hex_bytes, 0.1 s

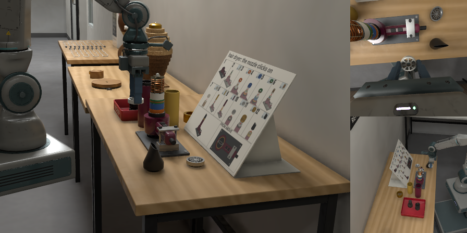R -100 306 1267, 0 100 0, 29 0 -96, 43. Base. Camera 471, 1 27 96, 100 -3 0

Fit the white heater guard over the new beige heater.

88675F72B800800800A75800800800
